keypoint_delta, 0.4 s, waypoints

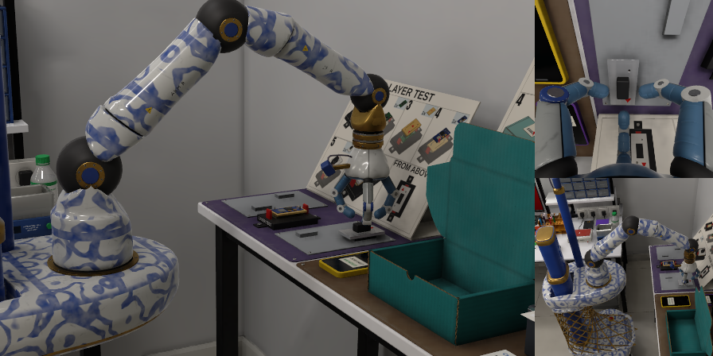R 195 520 1670, 0 100 0, 4 0 100, 45, tips 0 -31 132, 26 16 132, -26 15 133. Camera 558, 0 25 97, 100 -1 0

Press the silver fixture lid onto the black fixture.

R499517499501501505503501496t500500501i500500500m500500500
